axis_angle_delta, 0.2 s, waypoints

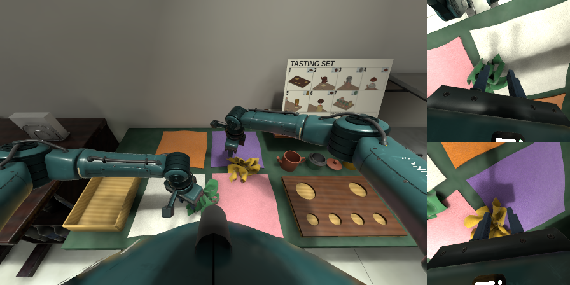R 568 -78 91, 17 -1 -98, 95 -26 17, 35. L 341 89 79, 0 -1 -100, 49 87 0, 38. Base. Head 0 46. Camera 110 0 613, 70 0 -72, 0 -100 0

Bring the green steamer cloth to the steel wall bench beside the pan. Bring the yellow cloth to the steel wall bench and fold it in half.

right position: 0.0 0.0 -0.1; rotation: -0.21 -0.27 0.94 0.1
left position: 0.0 0.0 0.0; rotation: -0.36 0.60 -0.72 0.1
base: 0.0 0.0 0.0
head: 0.1 -0.1
